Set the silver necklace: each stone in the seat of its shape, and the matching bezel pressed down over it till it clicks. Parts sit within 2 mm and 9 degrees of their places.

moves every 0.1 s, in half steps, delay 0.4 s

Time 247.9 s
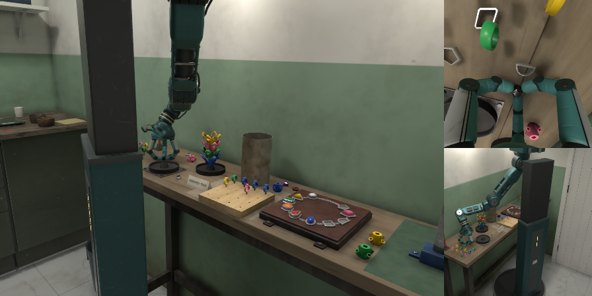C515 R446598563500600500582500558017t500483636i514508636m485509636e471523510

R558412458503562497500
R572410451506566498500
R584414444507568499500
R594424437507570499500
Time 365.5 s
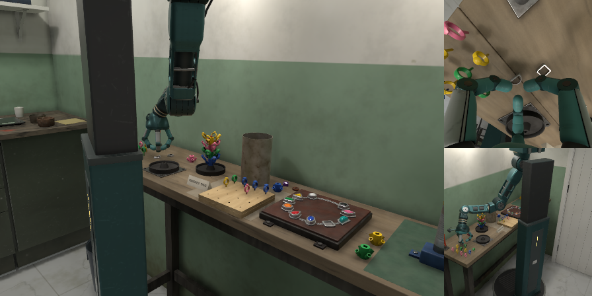C515 R439592569500600499594499466023t500480636i517510637m483510636e471530499

R502514499
R502528499
R500532500
R500528500
R500520500
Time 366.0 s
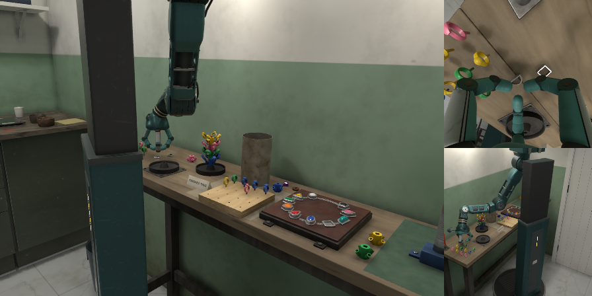C515 R439592569500600500594500467023t500480636i517510637m483510636e471530499

R500510500
hold
hold
R500502500t500503500i498499500m502499500
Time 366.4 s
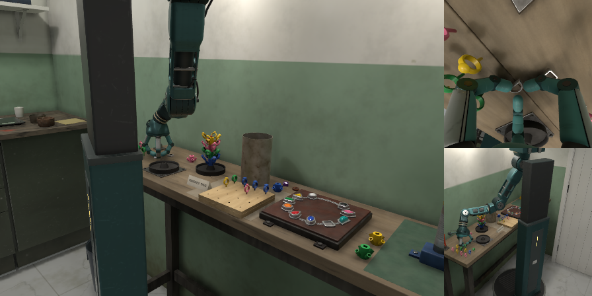C515 R439599568500600499594500467023t500480636i517510637m483510636e471530499

Rt500505500i496498500m504498500
hold
Rt500504500i496498500m504498500
Rt500499500i499500500m501500500
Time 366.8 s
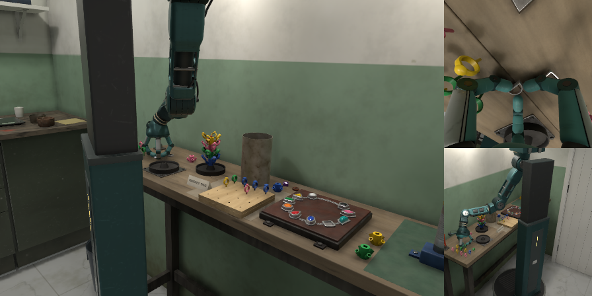C515 R439599569500600500594500467022t500480636i517510636m483510636e471530500

Rt500502498i497498497m503498497
Rt500503497i495497496m505497496
Rt500503498
hold
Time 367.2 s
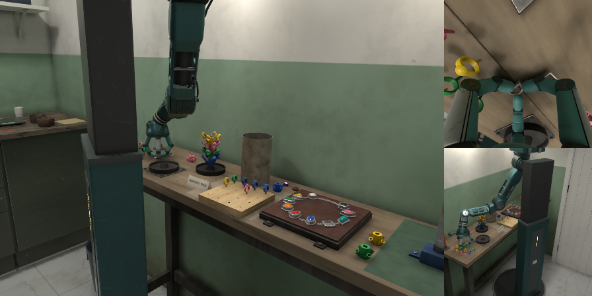C515 R439599569500600500594500467017t500484637i514508637m485509637e470530500

hold
R499490498
R502472499500498500500
R516444497506486498500t500502499i497498498m503498498
R534422494512470492500
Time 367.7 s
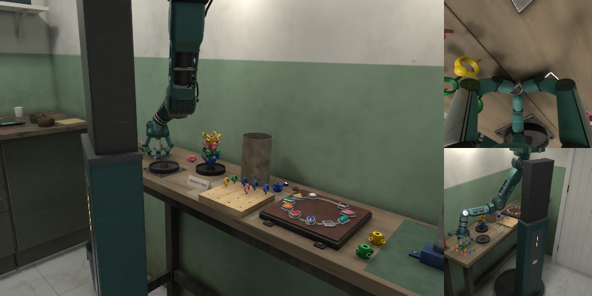C515 R439599569500600500594500467017t500483636i514508636m485509636e470530500

R560410487520460483500
R585408482529456475500i496498498m504498498
R598412476535456467500t500503498i496497497
R604418474538458462500
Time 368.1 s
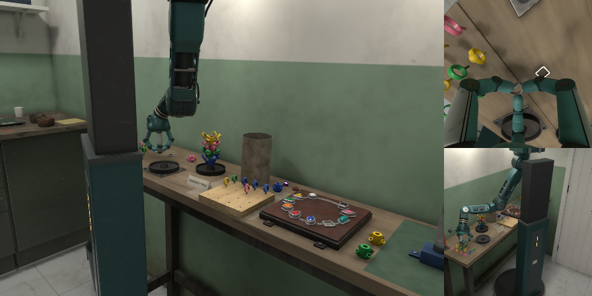C515 R441590568501600503597500474017t500483636i514508636m485509636e471531498

R607424468540458455500m505497497
R609430464539460450500
R612436459537462445500
R615442456532464439500
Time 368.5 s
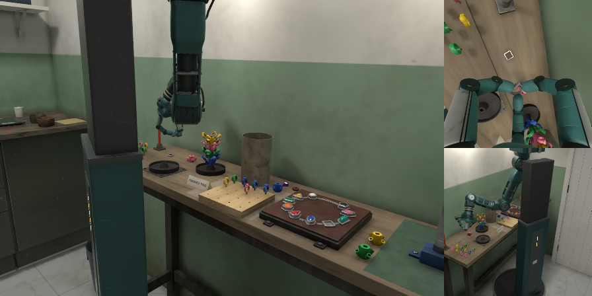C515 R460571565516594529598482504017t500483636i514508636m485509636e476535489

R617450452519466433500
R619458451508468430500
R620466447497470429500
R619472439485474431500
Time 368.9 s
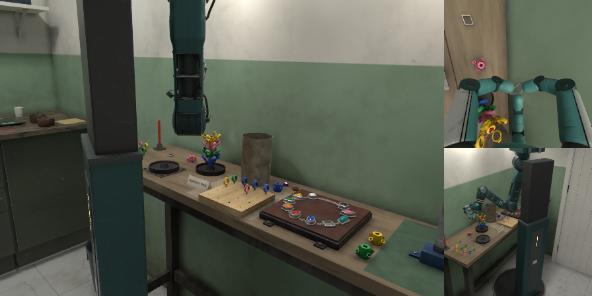C515 R485555558534572561580444521017t500483636i514508636m485509636e480540473

R616480432474476436500
R613490426465478441500
R608502417455478451500
R600510408449478462500
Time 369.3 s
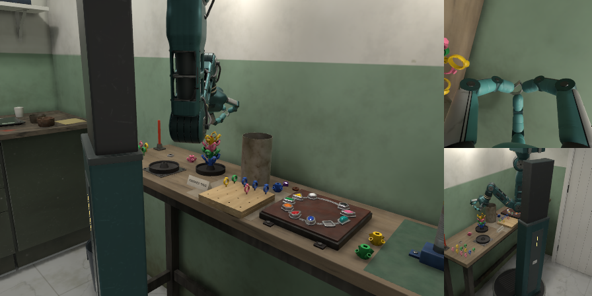C515 R511546546547548574537413534017t500483636i514508636m485509636e480541458

R594518401447476475500
R586526397444476485500
R577532394444476493500
R571538389442474500500
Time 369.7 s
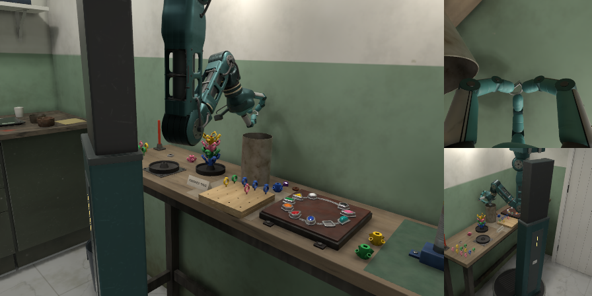C515 R534544529552549570494420560017t500483636i514508636m485509636e478541453

R564540384444472506500
R557544382448472510500
R550548380452472515500
R546550381452472518500
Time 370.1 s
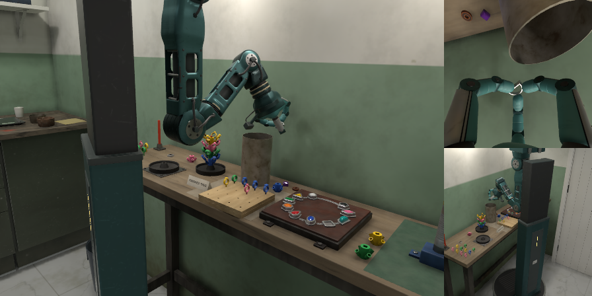C515 R552551506544570556473451583017t500483636i514508636m485509636e478541456

R543552381455472518500
R539556382460470518500
R537560381465468517500
R537562384469468516500
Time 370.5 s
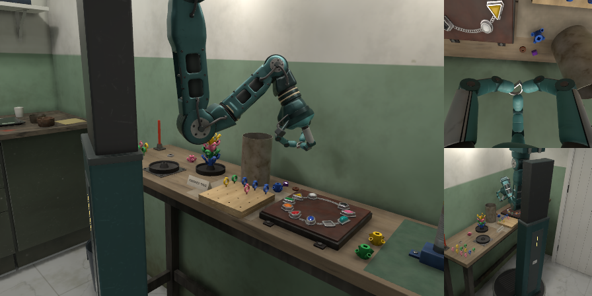C515 R563561480527590534457479588017t500483636i514508636m485509636e485541460

R534564386475470514500
R532560390479472510500
R525548410485476505500
R517536437493482501500
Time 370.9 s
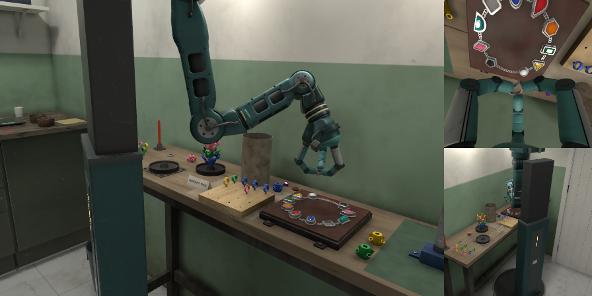C515 R570574454508599512439495579017t500483636i514508636m485509636e493540459

R510522462497490500500
R504510480499496498500
R501504492499498498500t500502499m504497498
R500502497i497498498m503498498
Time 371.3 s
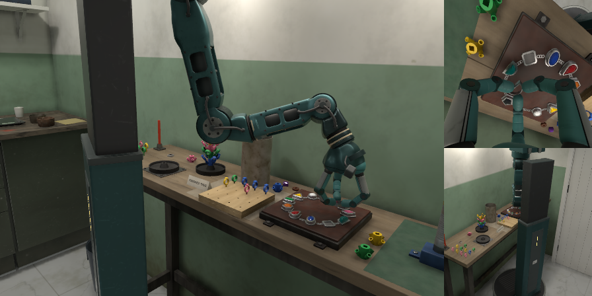C515 R576585433500600501425499566017t500483636i514508636m485509636e498539455

Ri497498498m503498498
Ri497498498m503498498
hold
hold
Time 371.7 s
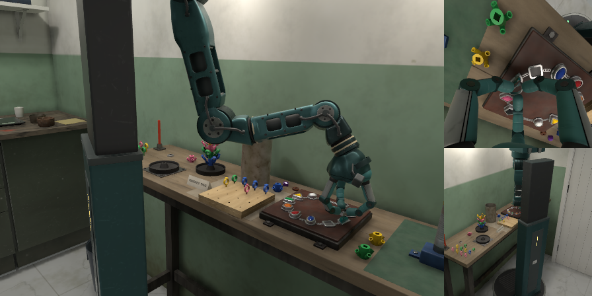C515 R577587429500600500423500564017t500483636i514508636m485509637e499539454

R500508500
R500516500500498500500
R500516500
R500514500
R500512500
R500508500t500501499i498498498m502498498
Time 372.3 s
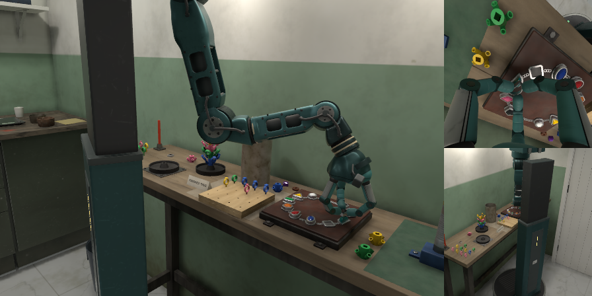C515 R577588429500600500423500564017t500483636i514508636m485509637e499539454

R500504500t500501500i500499500m501500500
Rt500499500i501500500m499500500
Rt500498500i502501500m498501500
Rt500497500i503502500m497502500
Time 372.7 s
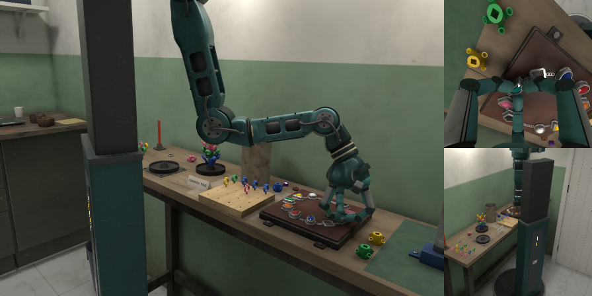C515 R577591429500600500422500563017t500483636i514508636m485508636e499539454

Rt500497500m497502500
Ri502501500
hold
Rt500499500i501501500
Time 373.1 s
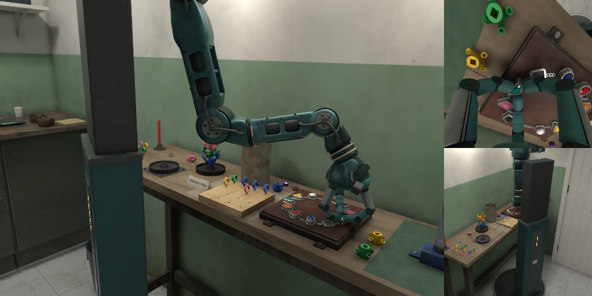C515 R577592429500600500422500563019t500482636i515509636m484509636e499539454

hold
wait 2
R500490500
R500480500t500503500i498499500m502499500
Rt500505500i496498500m504498500
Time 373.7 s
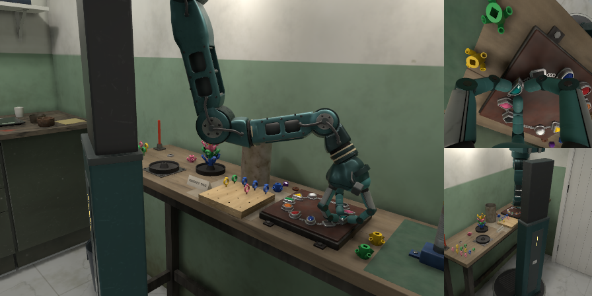C515 R577592429500600500422500563025t500479636i518510636m482510636e499539454

R500496500m504498500
Rt500504500i496498500m504497500
Rt500499500i499500500m501500500
Rt500500499i498499499m502499499
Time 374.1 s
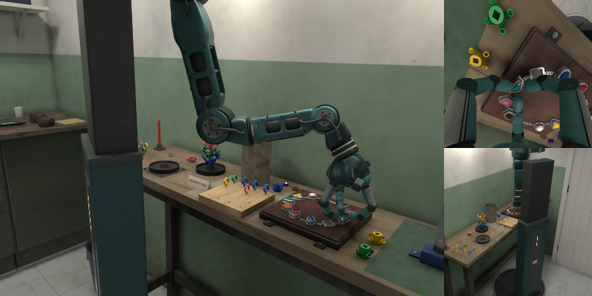C515 R577589429500600500422500563023t500481636i517510636m483510636e499539454

Rt500501500i498499500m502499500
Rt500501500i499499499m502499499
hold
Rt500501500i499499500m501499500
Rm501499500
hold
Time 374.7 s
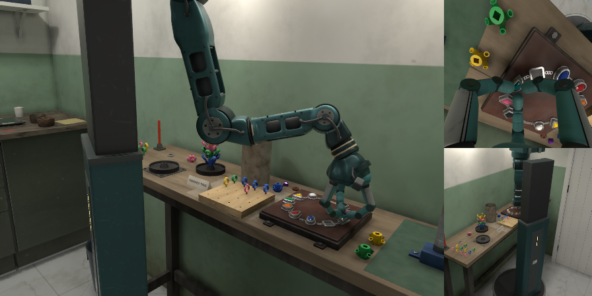C515 R577589429500600500422500563013t500485636i513507636m487507636e499539454

Rt500501501i499500501m500500501
Rt500501500i499499500m501499500
Rt500501500i500500501m500500501
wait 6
R500506500
R498512501
R498518501
R500524500
R498530501t500500501
R498534501
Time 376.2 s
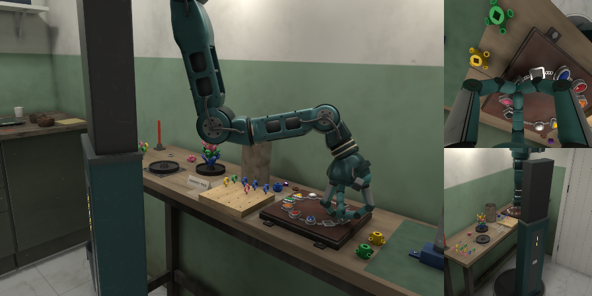C515 R577590429500600500422500563010t500487636i511507637m489506637e499539454

R498534501t500499501i499500501m500500501
hold
hold
hold
